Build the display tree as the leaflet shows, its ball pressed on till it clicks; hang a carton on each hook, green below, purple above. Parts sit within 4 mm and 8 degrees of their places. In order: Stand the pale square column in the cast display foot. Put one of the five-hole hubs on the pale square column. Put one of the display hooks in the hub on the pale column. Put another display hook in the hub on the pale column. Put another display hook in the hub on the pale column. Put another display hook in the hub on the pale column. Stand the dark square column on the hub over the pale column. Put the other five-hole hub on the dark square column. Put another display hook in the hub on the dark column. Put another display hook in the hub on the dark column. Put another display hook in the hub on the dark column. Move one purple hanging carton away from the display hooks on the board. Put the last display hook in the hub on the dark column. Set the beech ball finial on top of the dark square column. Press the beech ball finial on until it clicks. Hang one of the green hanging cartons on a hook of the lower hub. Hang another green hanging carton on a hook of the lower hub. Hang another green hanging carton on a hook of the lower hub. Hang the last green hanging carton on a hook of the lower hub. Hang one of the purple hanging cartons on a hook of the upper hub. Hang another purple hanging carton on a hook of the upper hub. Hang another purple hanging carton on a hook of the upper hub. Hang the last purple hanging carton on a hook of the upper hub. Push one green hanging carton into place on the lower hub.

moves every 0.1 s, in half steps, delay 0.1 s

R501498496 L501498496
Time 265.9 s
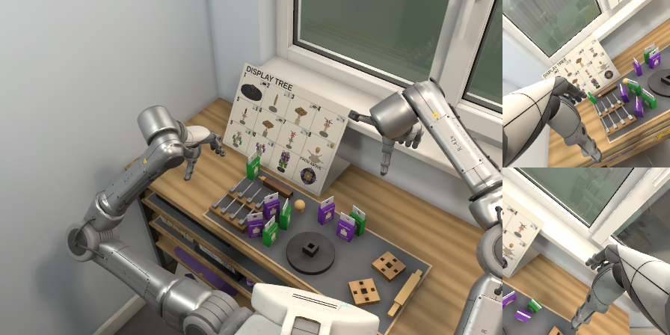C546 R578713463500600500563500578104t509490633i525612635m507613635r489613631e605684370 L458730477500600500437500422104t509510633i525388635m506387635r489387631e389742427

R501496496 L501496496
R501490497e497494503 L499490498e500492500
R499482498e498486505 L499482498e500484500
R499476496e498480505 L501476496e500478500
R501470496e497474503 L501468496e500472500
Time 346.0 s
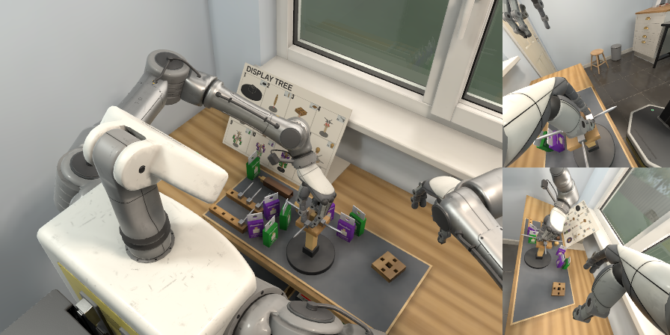C546 R585710410500600500482500598081t511502634i526600635m507600635r489544571e601665298 L525750442479594474423500563002t516463634i517438635m507451568r489454560e440666487

Lt500487496
L496496498t500487496
Lt500487496
Lt500487496
Lt500487496
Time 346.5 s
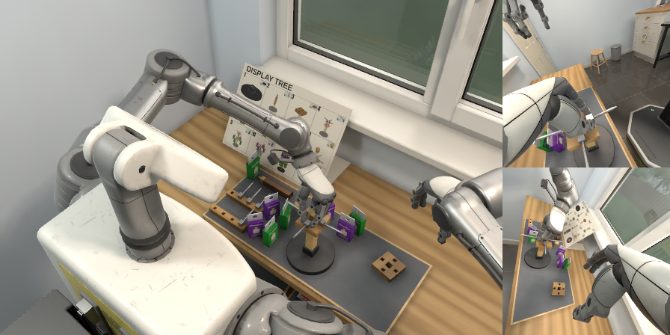C546 R585710410500600500482500598081t511502634i526600635m507600635r489544571e601665298 L525750442479594474423500563002t516463634i517438635m507451568r489454560e440666487

Lt500487496
Lt500494498i501506498
Lt500501500i500501500
Li500499500
hold
Lt500500499i500499500
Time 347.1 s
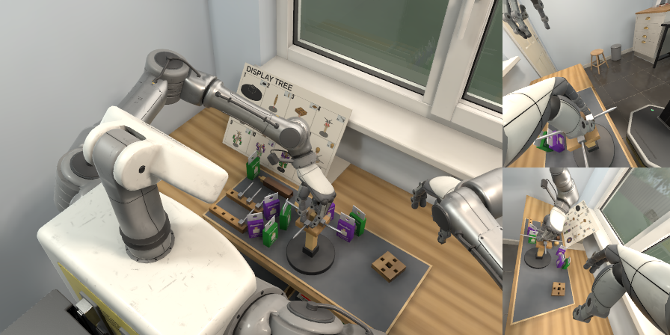C546 R586710410500600500482500598081t511502634i526600635m507600635r489544571e601665298 L525750442479594474423500563005t516465634i517436636m507451568r489454560e440666487

Lt500501500i500499500
L497486500t499504500i499496500
L497468500e501480502
L497452500t500502500m500500502r500501503e501470502
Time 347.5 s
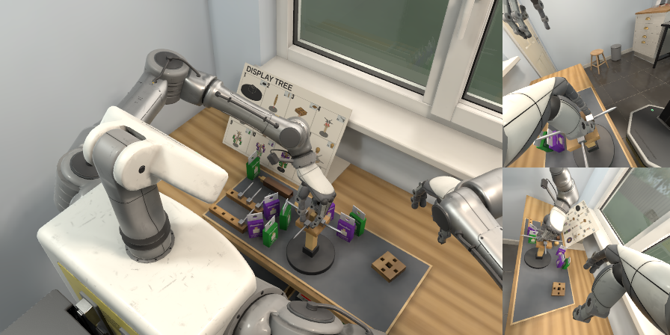C546 R586710410500600500482500598081t511502634i526600635m507600635r489544571e601665298 L525749442479594474423500563007t516466634i517435636m507451568r489454560e440665487

L497438500m500503505r500501506e493466504
L496436498i500499500m500500506r500501506e493466504
L496444498m500502506r500501506e497472503
L497462500m500500507r500501505
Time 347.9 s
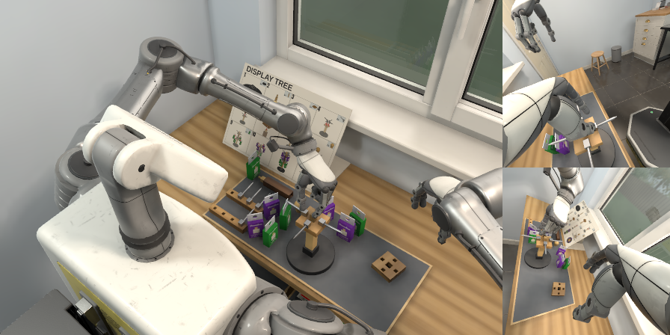C546 R585710410500600500482500598081t511502634i526600635m507600635r489544571e601665298 L525737442480595474423500563009t516468634i516431636m507453572r489455566e438657488

Lr500501504
L497496500m499499504r500501502
hold
hold
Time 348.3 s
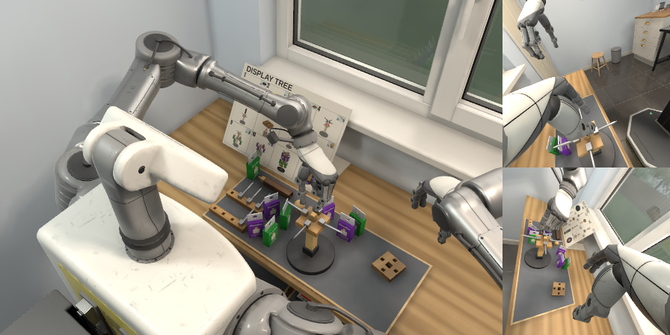C546 R586710410500600500482500598081t511502634i526600635m507600635r489544571e601665298 L525732442479594474423500563010t516468634i516431636m507453579r489456571e437654488

Lm500500501
Lt499505501i500494501m500500505
Lt497517503i501481503m499496523
Lt495531501i504468501m498472545
Lt494535498i507466498m499446548
Lt496526496i505477496m500442530
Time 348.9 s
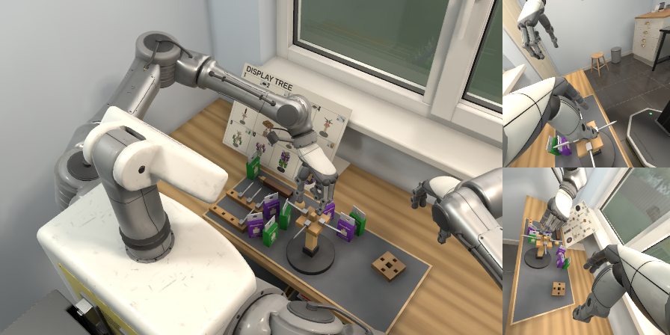C546 R586710410500600500482500598081t511502634i526600635m507600635r489544571e601665298 L525732442479594474423500563051t512490636i519405638m505440617r489457571e437654488

Lt498514497i505488497m502463508
Lm502482500
hold
hold
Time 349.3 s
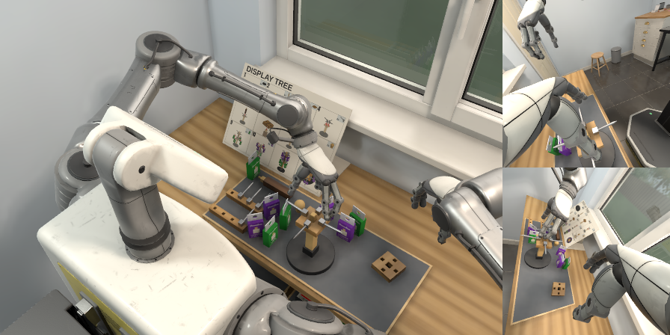C546 R585710410500600500482500598081t511502634i526600635m507600635r489544571e601665298 L525732442479594474423500563103t509510633i525392636m507389635r489457571e437654488

L493500511503492500500t501496501i501497499m500504500
L489502525506484500500t501492501i501501499m500508500
L484504537508478501500t502490500i501504499m500511500
L482504547511472501500t502489500i500507499m500511500
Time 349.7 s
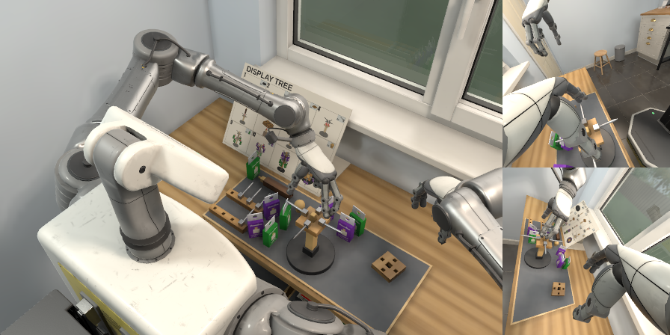C546 R586710410500600500482500598081t511502634i526600635m507600635r489544571e601665298 L524733445480595475419499559098t509506634i525393636m507392635r489457571e435653489

L480504551513466500500t502490500m500511500e470460502
L480508554513464500500t502490500i500505499m500511500
L480512554514464501500t502489500i500507499m500511500
L480514556514464501500t502489500i500509500m500511500
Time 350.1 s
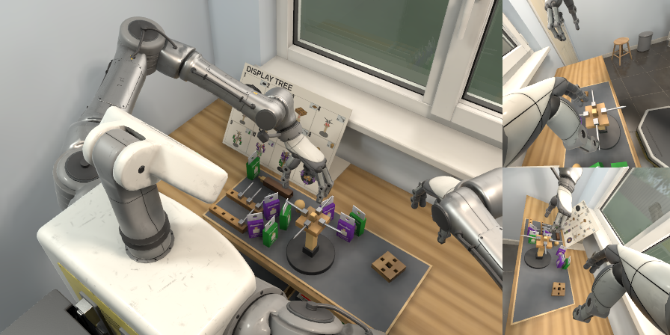C546 R585710410500600500482500598081t511502634i526600635m507600635r489544571e601665298 L521735458485597480406493534071t512491634i525402635m507408635r489457571e427643489

L480516556516464500500t502489500i500510500m500511500
L480522554516464500500t501491500i500511500m500505500
L480526554514464501500t500498500i500511500m500504500
L478532555514464501500t500498500i500505500m500503500
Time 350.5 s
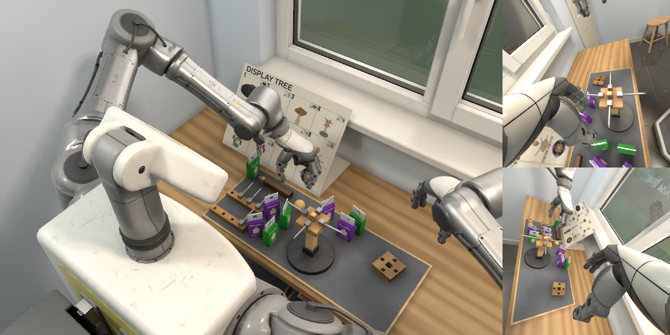C546 R586710410500600500482500598081t511502634i526600635m507600635r489544571e601665298 L518739469489598486401490510048t514480634i525413635m507419635r489457571e422642489

L480534554516464500500t500498500i500504500
L481538552514466498500t500498500i500501500m500501500
L481542552513466500500t500493499i500504499m500503499r500500498
L483542551514466501500t500499500i500502500m500500501r500500501
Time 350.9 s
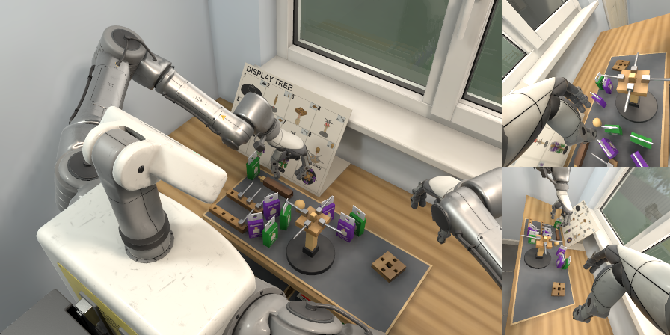C546 R585710410500600500482500598081t511502634i526600635m507600635r489544571e601665298 L513747482491599493403490480041t514478634i525420635m507421635r489457571e413656490

L483544548514468501500t500498500m500501500r500500501
L485546547513470500500t500503501m500499501
L485550544513470500500m500499500
L485550544513472502500
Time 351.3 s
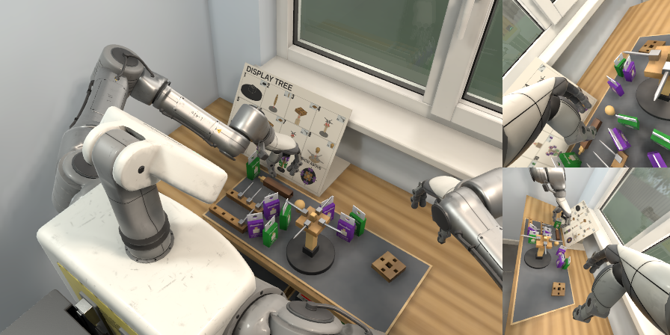C546 R585710410500600500482500598081t511502634i526600635m507600635r489544571e601665298 L510755492491600499409491460038t514476634i525422635m507422635r489457571e411665490

L485552544513472502500e510548494
L485552541511472501500e512548492
L487552540511472501500e512554490
L487552540511474501500e517554489
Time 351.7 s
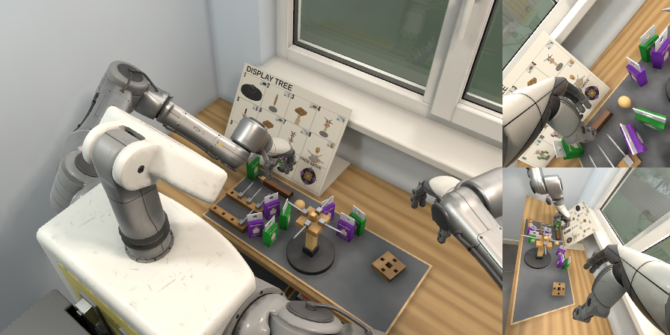C546 R585710410500600500482500598081t511502634i526600635m507600635r489544571e601665298 L508767502489599505420494441040t514477634i525422635m507421635r489457572e412675489

L487552540511474501500e518552487
L488552536511476501500e520552486
L491546523508484501500e518544487
L493538511506492500500e515534490
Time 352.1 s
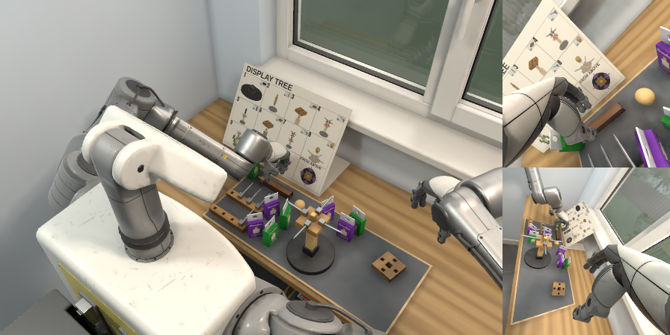C546 R585710410500600500482500598081t511502634i526600635m507600635r489544571e601665298 L505778510487599509432498426040t514477634i525422635m507421635r489457572e415685486

L495522504503496500500
hold
hold
L499500498
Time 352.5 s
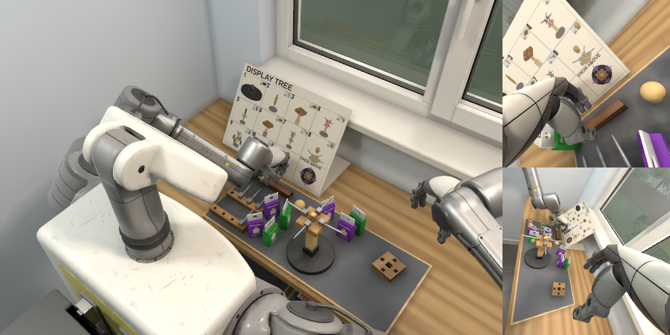C546 R585710410500600500482500598081t511502634i526600635m507600635r489544571e601665298 L505783512486598511435500424040t514477634i525422635m507421635r489457572e416689485

L499500498
hold
L499500498
L497514497502500499500
L497530497
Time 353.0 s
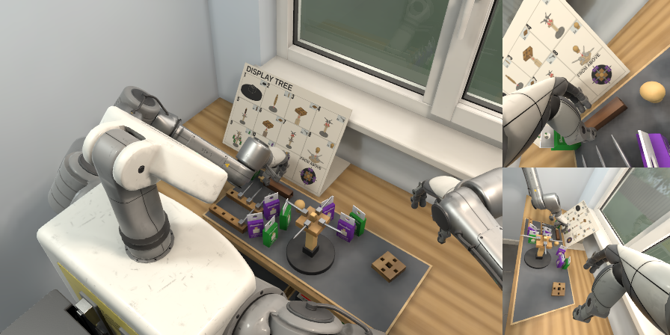C546 R585710410500600500482500598081t511502634i526600635m507600635r489544571e601665298 L505783512486598511435500424040t514477634i525422635m507421635r489457572e417690485

L499534498
L500528500
L499516498
hold
